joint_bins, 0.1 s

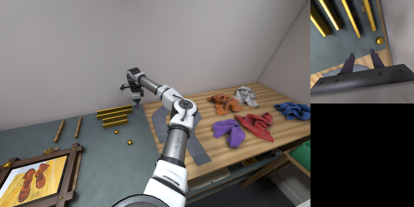R joints 44 91 -87 71 -90 94 -53, 859 -91 917, -1 0 -100, 99 -17 -1, 46. Torso joints 625. Base. Camera 252 -25 1427, 74 -23 -64, -30 -96 0

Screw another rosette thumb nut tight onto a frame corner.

123 128 128 119 128 127 93 107 128 128 128 128
